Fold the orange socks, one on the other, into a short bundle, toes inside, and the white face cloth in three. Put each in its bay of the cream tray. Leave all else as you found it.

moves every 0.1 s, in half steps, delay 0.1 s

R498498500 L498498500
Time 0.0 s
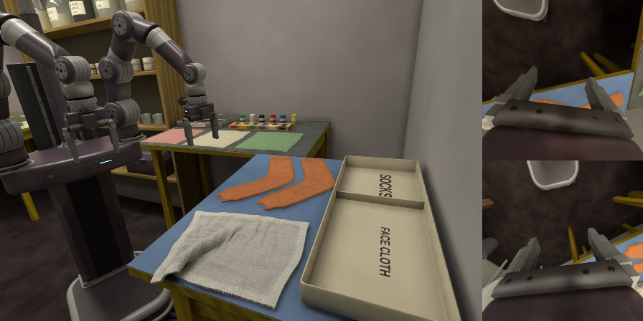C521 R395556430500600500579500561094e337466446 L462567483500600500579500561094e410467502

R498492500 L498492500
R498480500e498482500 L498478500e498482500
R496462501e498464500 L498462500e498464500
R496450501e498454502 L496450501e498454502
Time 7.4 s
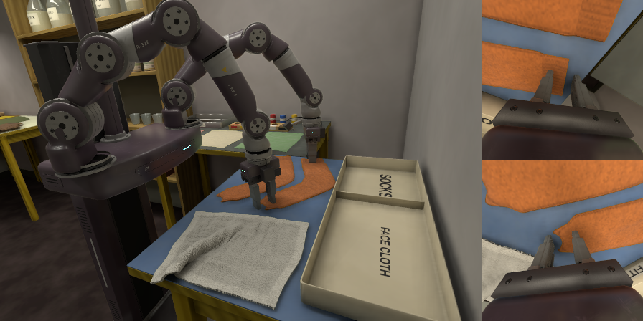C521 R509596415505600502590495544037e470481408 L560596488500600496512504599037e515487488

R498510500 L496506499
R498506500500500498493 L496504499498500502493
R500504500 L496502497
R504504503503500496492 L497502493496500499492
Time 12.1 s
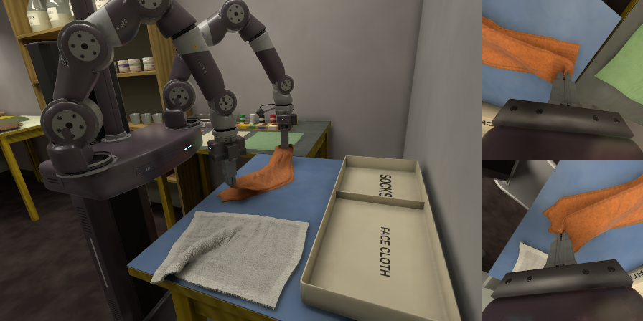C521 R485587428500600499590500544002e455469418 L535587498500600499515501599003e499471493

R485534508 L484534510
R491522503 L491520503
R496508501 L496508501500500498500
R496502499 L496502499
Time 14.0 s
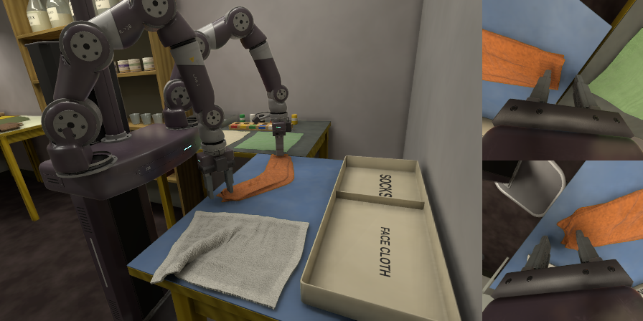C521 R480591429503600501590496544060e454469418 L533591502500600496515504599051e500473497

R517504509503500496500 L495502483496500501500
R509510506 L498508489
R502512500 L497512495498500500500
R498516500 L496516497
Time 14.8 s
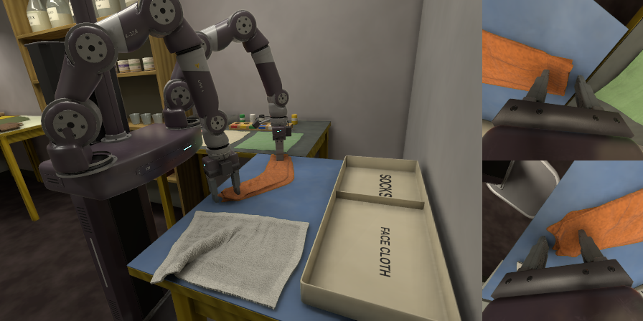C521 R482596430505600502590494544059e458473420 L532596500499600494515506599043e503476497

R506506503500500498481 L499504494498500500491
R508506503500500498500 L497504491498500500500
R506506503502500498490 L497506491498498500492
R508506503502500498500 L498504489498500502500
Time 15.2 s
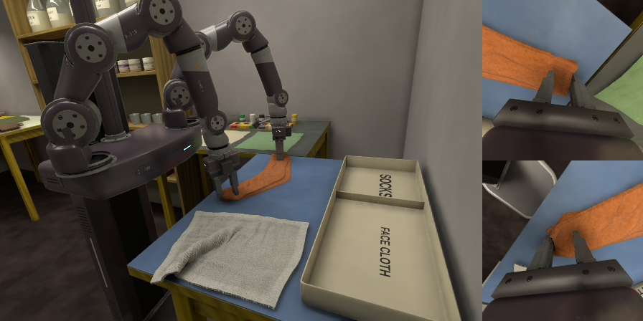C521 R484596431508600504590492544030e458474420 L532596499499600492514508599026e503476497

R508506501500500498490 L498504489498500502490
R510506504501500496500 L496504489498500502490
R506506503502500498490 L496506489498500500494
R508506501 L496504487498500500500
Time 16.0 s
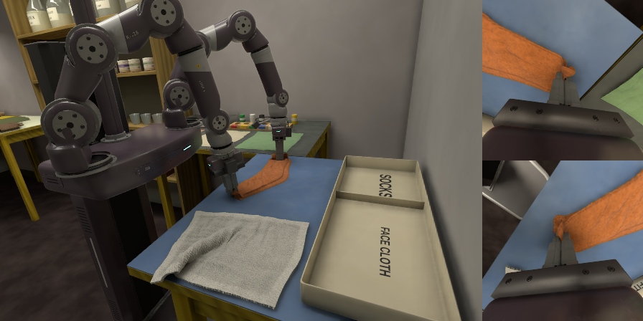C521 R488596433510599505589488544006e458474420 L532596496499599489514511598005e503476496

hold
R500506498500500500490 L496504497500500502490
hold
hold
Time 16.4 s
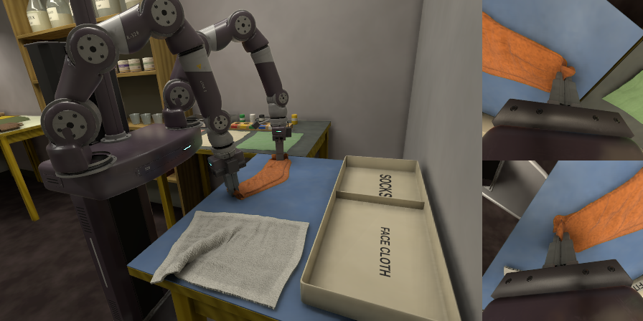C521 R488596433510599505589488544005e458474420 L532596495498599489514511598004e503476496

R504496503498498500500 L498504498502500500500
R511484508498494502500 L498502498
R525466518497488504500 L496500497504500499500
R538450528497482504500 L496498497504500499500
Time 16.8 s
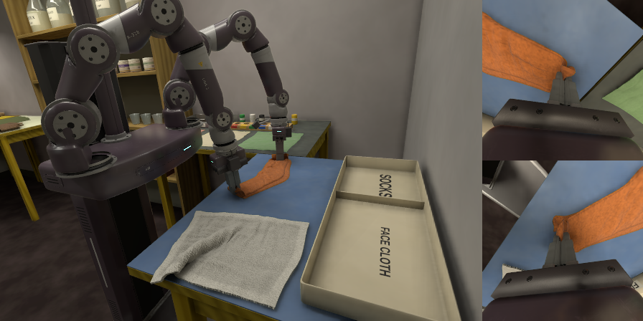C521 R492591436509600504586491549005e458473421 L532596495499600491515509598004e502476495

R547448536497480506500 L496496497506500499500
R552454541497478506500 L498494498506500499500
R556470544497478504500 L498494500506500499500
R559484546497480504500 L498494500506500499500
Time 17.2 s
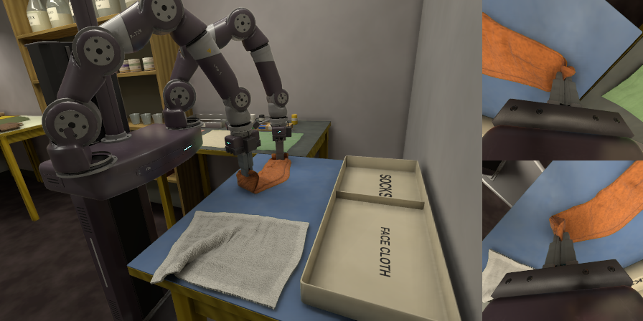C521 R502583444505600503579495561005e459473423 L532595495500600494515506599004e502475493

R559504546497480504500 L498494500506500499500
R556522544497480504500 L498492500
R545536536498482502500 L498492500504500501500
R534540528500484502500 L498494500506500501500
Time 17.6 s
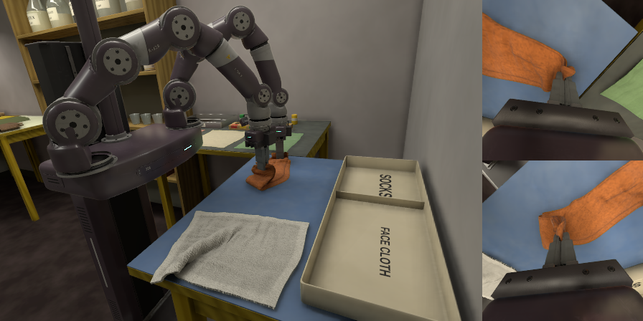C521 R514586453501600500570499571005e467485429 L532594495500600498515502599004e501473492

R520532515500488500500 L496496497
R509522508500492500500 L496496497502500498500
R502510502
hold
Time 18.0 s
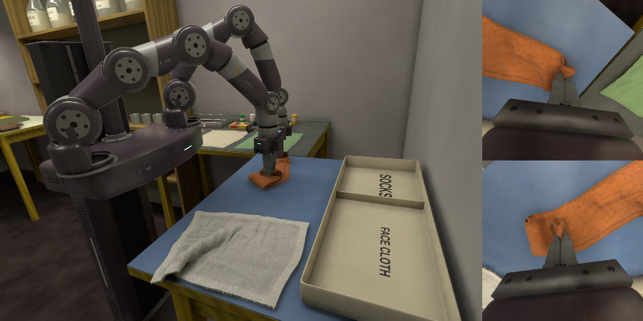C521 R518592456500600500565500576005e470491431 L532593495500600500515500599004e501473491

R498500500
hold
hold
hold
L498498500
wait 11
R482498509
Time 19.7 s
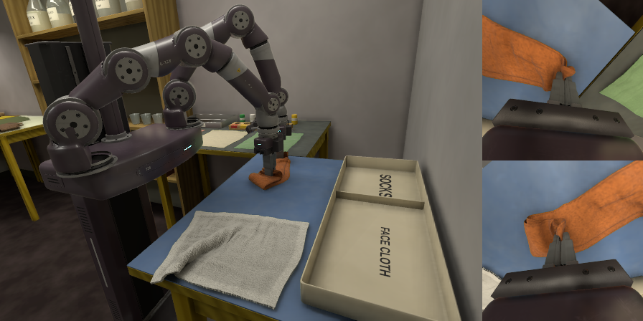C521 R518592456500600500566500576005e470491431 L532593495500600500515500599004e501473491

R470498520500500498510
R479496517500500498504
R494496509500500500516
R505494509
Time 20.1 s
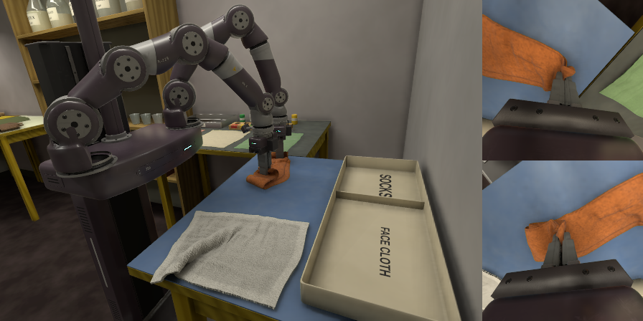C521 R514591459501600500566500575026e468490433 L532593495500600500515500599004e501473491

R508494511
R510494514
R510490514500498500500
R505480507500492500500 L495492495
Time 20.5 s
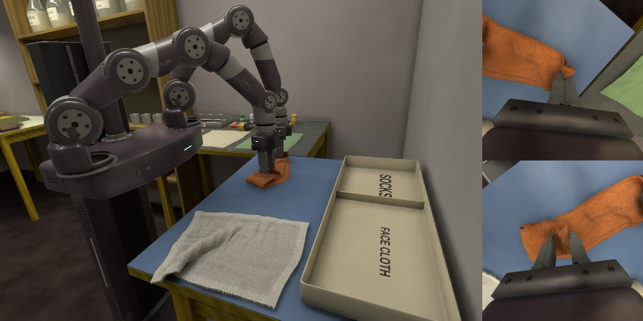C521 R517590462500600500565500576030e468492434 L532593495500600500515500599004e501473491

R493468493500484500500 L493484491500502500500
R477450466500472500500 L489472482500506500500
R461440441500458500500 L484464473500510500500
R450448423500452500500 L481460467500512500500
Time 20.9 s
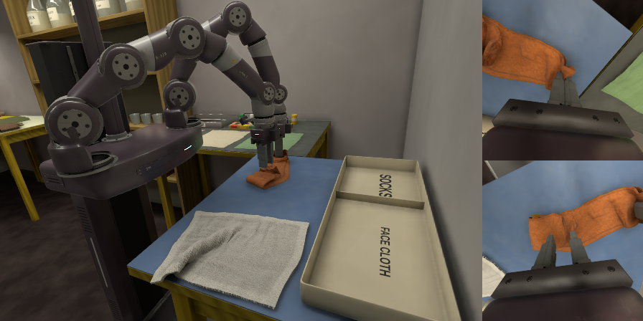C521 R513581456500600500548500588030e464481429 L530588492500600500519500598004e497469489

R445462414500452500500 L480462462500510500500
R442474409500452502500 L480466462500510500500
R442482408500450502500 L480470460500510500500
R442488408498450502500 L478474458500512500500
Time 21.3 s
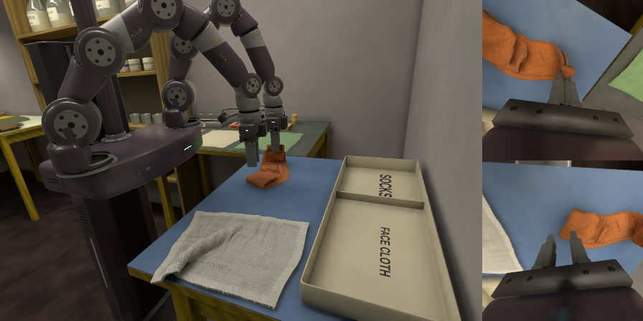C521 R500575435501600501509499600030e456468418 L525581482501600500527500596004e491463484

R440490407498452500503 L477478456500512502500
R438494407498452500500 L477482456500510502500
R438498407498450502500 L477486456500510500500
R440500407498450502500 L477490454498512500500
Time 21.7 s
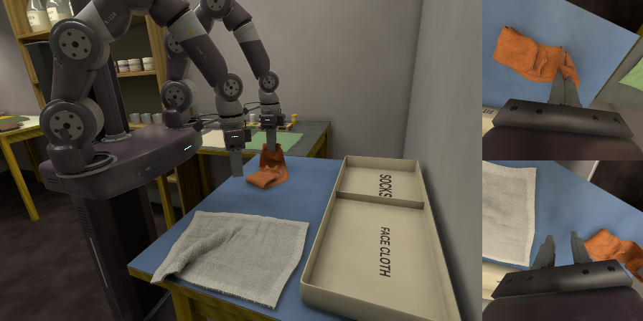C521 R489574418501600501478500598033e449461408 L521577474500600501534499594004e486460478

R440502407498452502500 L475494451498512500500
R440504407498452500500e477482454 L475498453500510500500
R440508407498450500500e481486454 L475502453500510500500
R440510407498450502500e481492452 L475508453498512500500
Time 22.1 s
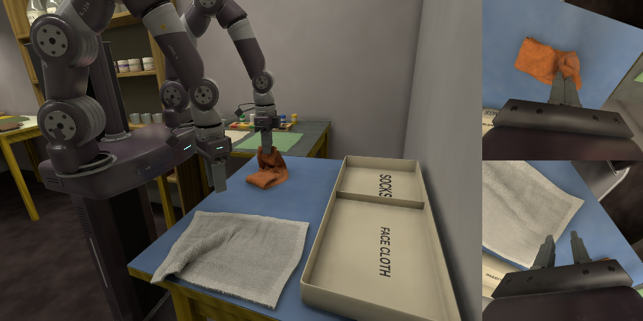C521 R477575398501600501445500583033e443457398 L516577464500600501541499591004e484459473

R440512409498452502503e482498450 L475514455498512500500
R442512409498452500500e484500449 L479516456500510500500
R442516409498450500500e487504445 L478520458500510500500
R442520409498450502500e489508443 L480526460498512500500
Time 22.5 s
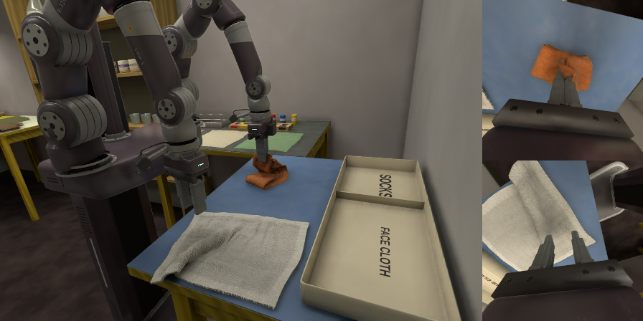C521 R465578379501600501418500558036e439457387 L512581454500600501548499588004e484461467

R443522412498452502500e490512440 L481530465498512500500
R448526421498456500500e496516439 L484530471500510500500
R456528434498462500500 L487528478500508500500
R471526457498474502500 L490520484498506500500
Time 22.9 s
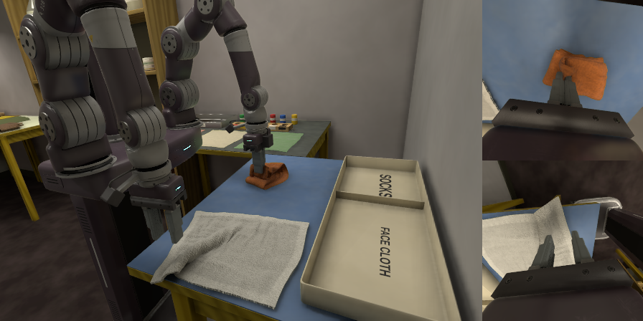C521 R454584362501600501404500529036e438460374 L508588448500600501555499584004e487465460

R483522479496484501500 L493512491
R491512492496492499500
L498502502
hold
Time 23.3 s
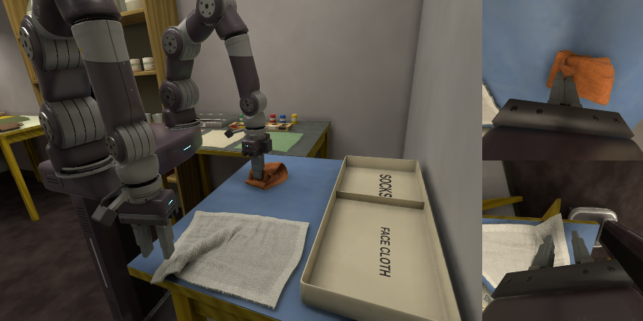C521 R452587359500600500402500522036e439462370 L508590446500600500556500583004e487467459

hold
hold
hold
hold
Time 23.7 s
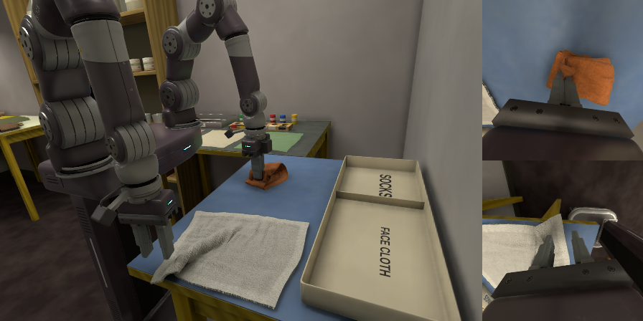C521 R452587359500600500402500522036e439462370 L508590446500600500556500583004e487467459

R500500502 L499500504
hold
R500498502
hold
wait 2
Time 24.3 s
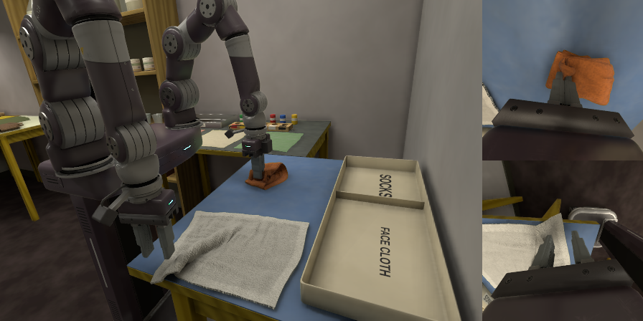C521 R452587359500600500402500522036e439462370 L508590447500600500556500583004e488467459

L496498497500502500510
L495498495500502500526
L491496490
L488494486
L486494484
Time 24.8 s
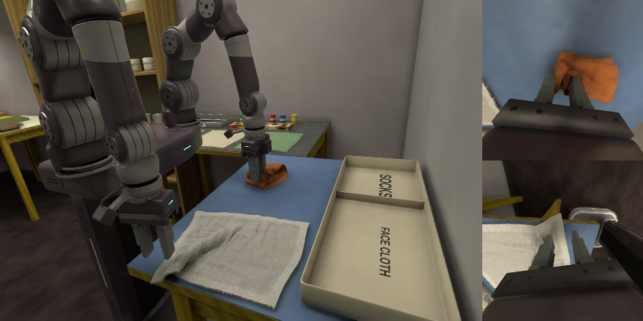C521 R452587359500600500402500522036e439462370 L507590445500600500556500583030e486467458

L484494483
L477492478
L466488470500504500500
L451484455500522500500
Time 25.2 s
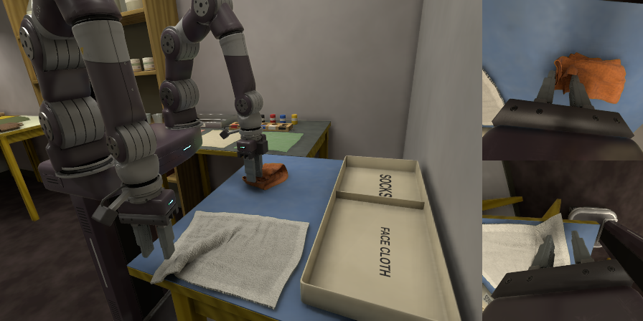C521 R452587359500600500402500522036e439462370 L502588440500600500557500582030e482465455

L434484443500540502503
L427486436500554502500
L426488433498560502500
L425490435498562502500
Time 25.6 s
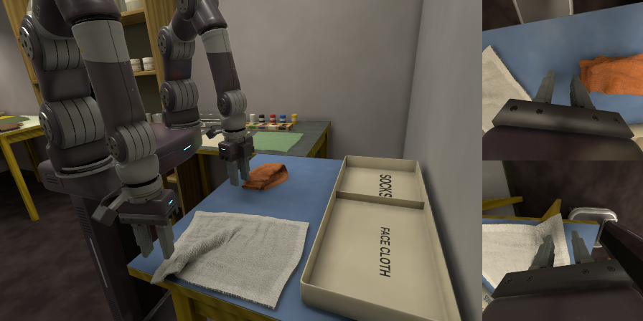C521 R452587359500600500402500522036e439462370 L489585428501600501579499561033e472463448

L425492435498564502500
L424494433500564502500
L426496433500562502503
L433502440500556502500
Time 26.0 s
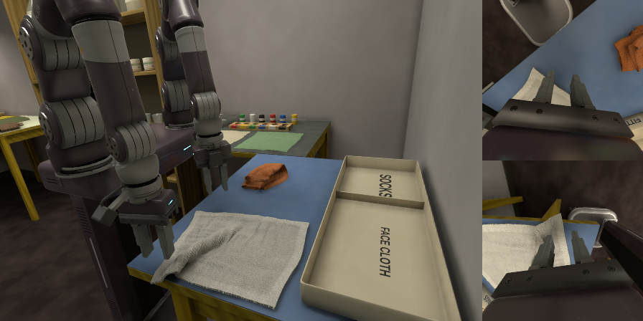C521 R452587359500600500402500522036e439462370 L473584414501600501598499519033e461464441

L443508450498548502500
L461514467498536502500
L481514483498522502500
L493510495
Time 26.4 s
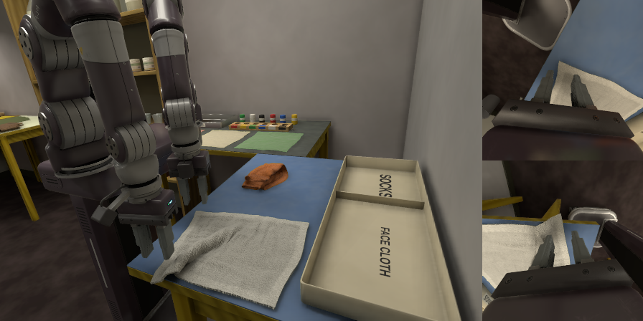C521 R452587359500600500402500522036e439462370 L462586404501600501599499488036e456467435

hold
L498498502500502502500
hold
hold
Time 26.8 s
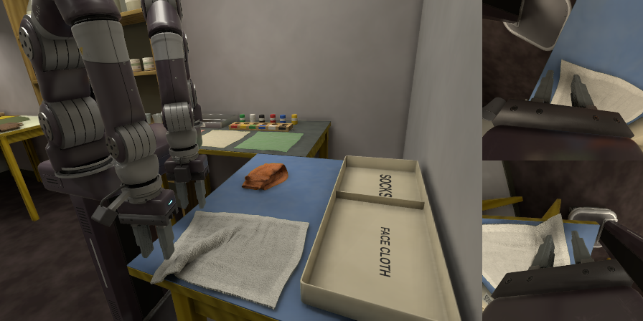C521 R452587359500600500402500522036e439462370 L462587404500600500599500485036e456467435

R500506502 L500508502
R500516502 L499516504
R500526500 L497526504
R502530500 L498530502
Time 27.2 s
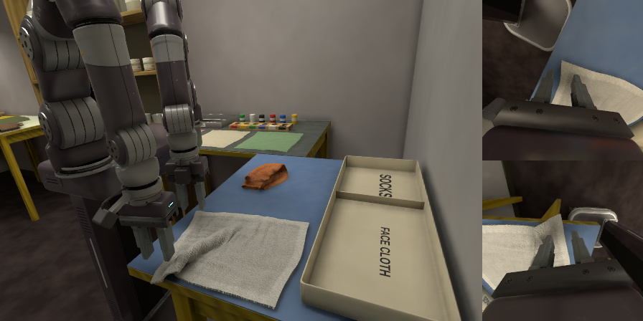C521 R452590359500600500402500522036e441465368 L462589404500600500599500485036e457470433

R502530502 L498530502
R499526504 L498526502
R500518502 L497520504
R500510502500500500492 L500510502498500500492
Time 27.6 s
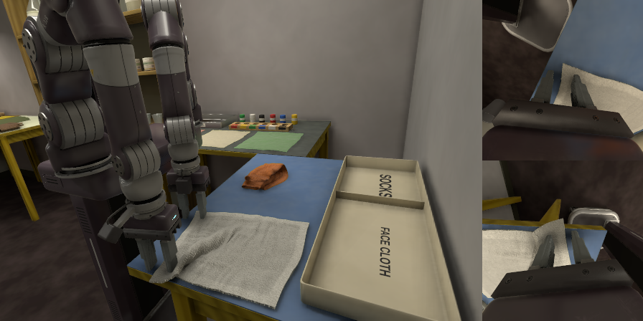C521 R453596359500600500402500522035e445469366 L461596404500600500599500485036e457474429

R502510500 L502508502
R504508501502500502493 L504508503502500500490
R506508501 L506508501
R506508501502500500493 L508508501500500502493
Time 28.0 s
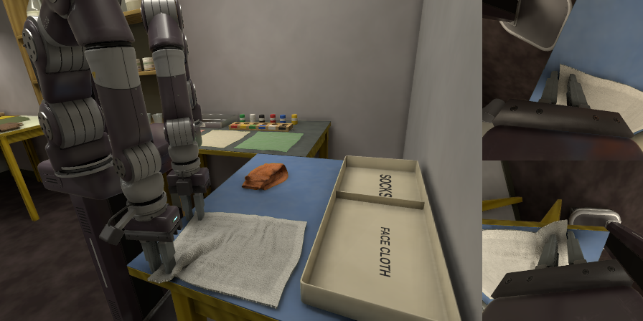C521 R453596359501600500402501522021e445470366 L462596404501600500599499485021e457474429

R508508499 L510508502
R506508501502498502494e515508492 L510508504502500500493e504506499
R508508499 L510508502
R506510501500500500495 L508508501502500500495
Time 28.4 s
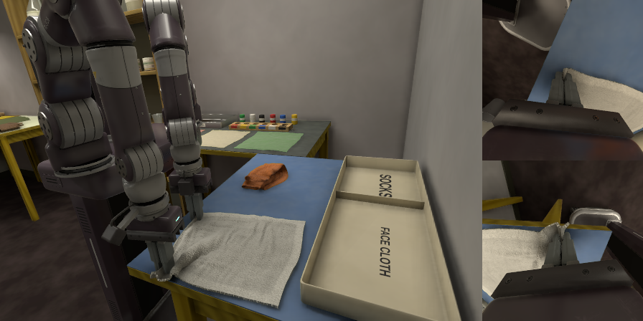C521 R454596359500600500402500521007e447470365 L463596404501600500599499485006e458474429

R510508500 L510508502
Re515508492 L510508502
R508508499
hold
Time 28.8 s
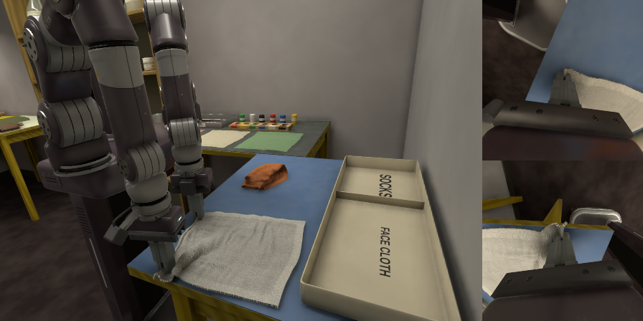C521 R455596359501600500402501522004e447470365 L464596403501600500599499485003e459474429

hold
hold
R506504503 L503502507
R503498509 L504496511
R493486521500508502500 L507486519500508502500
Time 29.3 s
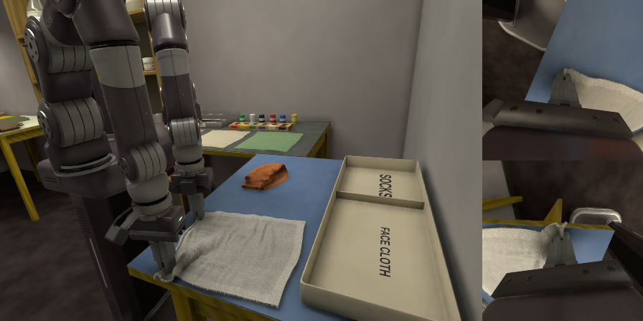C521 R456596359501600500402501522004e447469366 L464596404501600500599499485003e459474430

R480476533500514502500 L508476528500518502500
R475472541500518500500 L505474533500524500500
R471476544500520500500 L502476535500526498500
R468480545500520500500 L503480533500526498500
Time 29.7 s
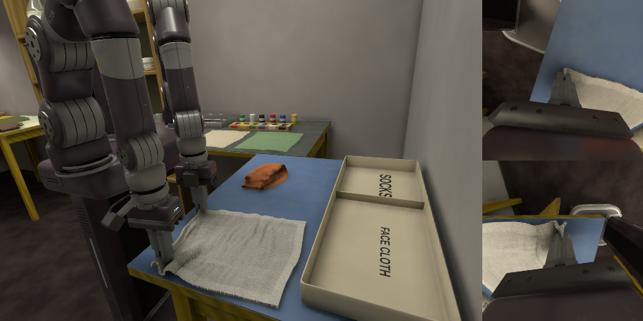C521 R452591366500600500405500532004e444464372 L466591409500600500596500472003e460469436

R468482545500520500500 L501484533502524500500
R471484544502514500500 L495486534502518500500
R473486542502510500500 L489486533500514500500
R476486537 L485486532
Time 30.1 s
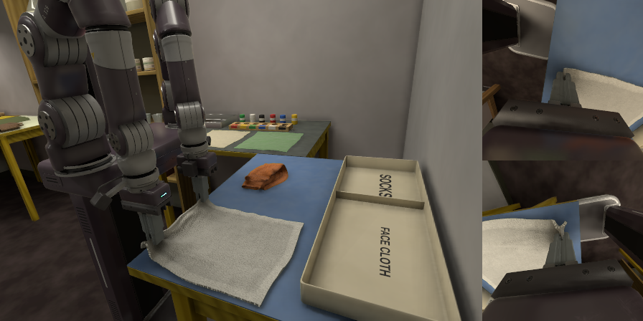C521 R446588375501600500410501543004e436461381 L466588416500600500590500457003e459465441

R483486530 L485488528
R489490518 L489492520
R492494511 L492496513
hold
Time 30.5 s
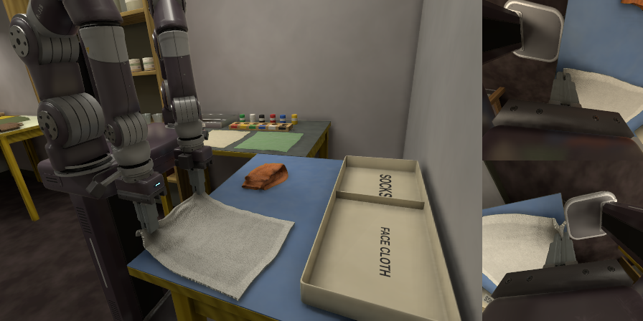C521 R442586380500600500410500544004e433459385 L463586421500600500590500456003e457463444

hold
hold
hold
R507494497500502500500 L507494495500502500500
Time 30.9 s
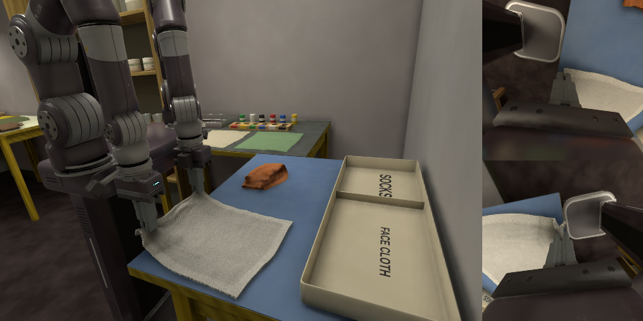C521 R442586381500600500410500544004e433459385 L463586421500600500590500456003e457463444

R516488490500504500500 L518488489
R534482479 L538482476500504500500
R549480472500504500500 L556480465500504500500
R556486465500506500500e538490476 L568484458500504500500e516500501
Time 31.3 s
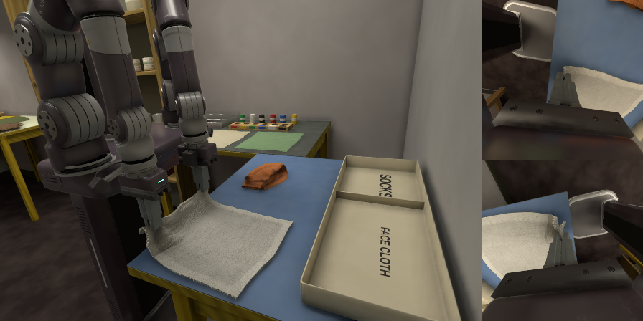C521 R448582376500600501411500546004e437457382 L470582416500600500589500454003e461462444

R557494463498506500500e528502480 L568492458500506498500e533514487
R555504462498506500500e521516485 L566502458e539520474
R554512464e523522483 L566512458498504498500e539528472
R552522466500504500500e538528476 L564522458498506500500e541536470
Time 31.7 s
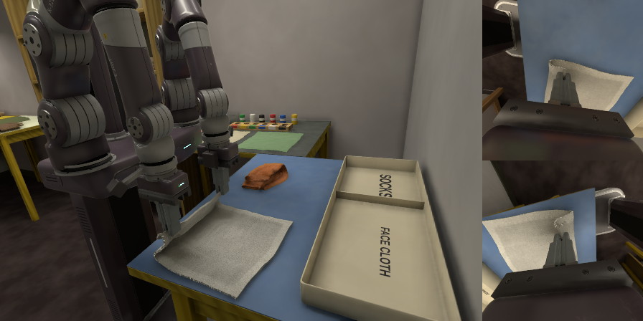C521 R461583368500600500413500549004e443459378 L485582407500600500587500451003e469466440

R550530468498506500500 L561530461e542540468
R541534472 L552536468500504498500e536540467
R531534481498504498500 L538536476498504498500
R518526489 L523528483498504498500
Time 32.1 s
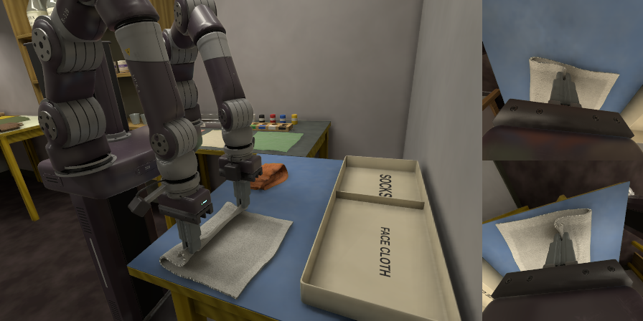C521 R470590362500600500414500551004e451467373 L496590399499600501586501448003e477475433

R509516495 L513518492
R502506498500502500500 L506508499
hold
R500500502 L498500502
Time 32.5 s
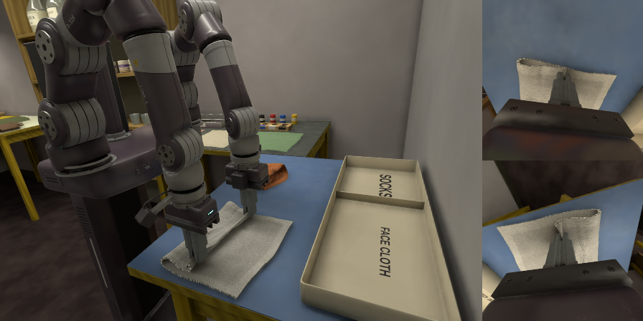C521 R471592361500600500415500552004e453469371 L498592398500600500585500448003e478477432

hold
hold
hold
R502498500500500500510 L502498500500500500510
R507496497500500500522 L506496499500500500523
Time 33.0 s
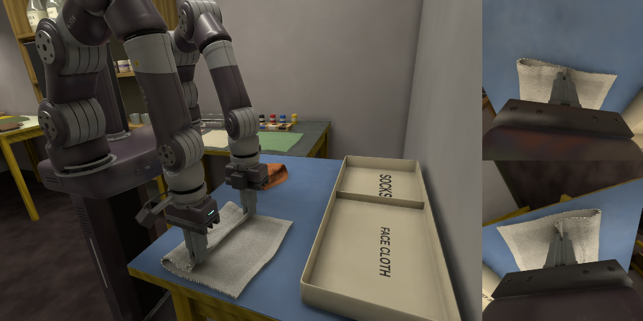C521 R471593361500600500415500552006e453469371 L498593398500600500585500448008e478477432

R515496492 L511496496
R522496487 L515496492
R525494486 L518494491
R525490484 L518492491
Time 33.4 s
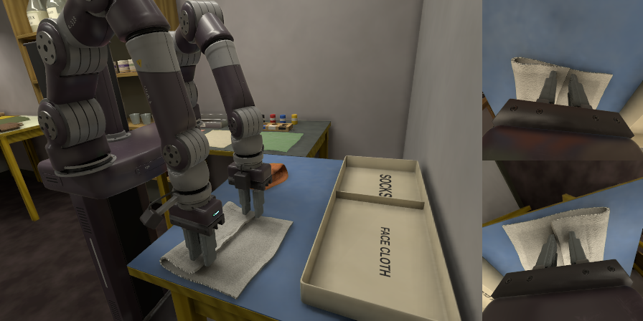C521 R475592359500600500415500552026e454470371 L501592396500600500585500448026e480478431

R521478485 L516478488
R523462481500500498506 L521462485500500500506
R540454466 L541454474
R555456448500500500503 L561456461498500500503
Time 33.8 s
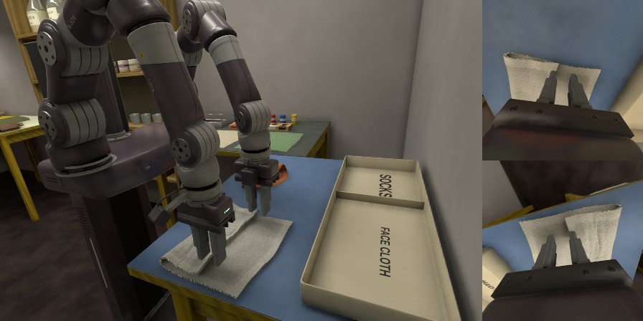C521 R482585353501600500415500552032e453467370 L507585392500600500585500448032e481477432

R560472441 L568474458
R555492446 L561492463
R536508467 L538508476
R514514486 L516514490
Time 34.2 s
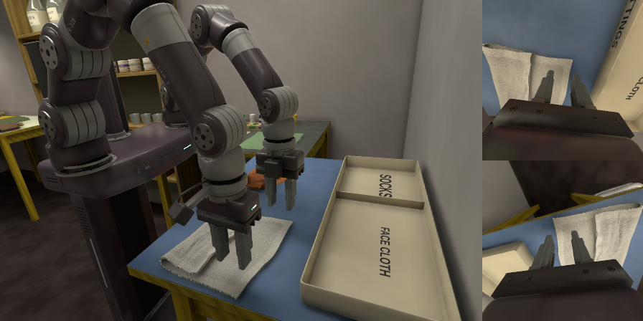C521 R493582342500600501415499552035e456472366 L519582384500600500585501448035e487483429

R502510498 L504510501
L500502502
R500498502
hold
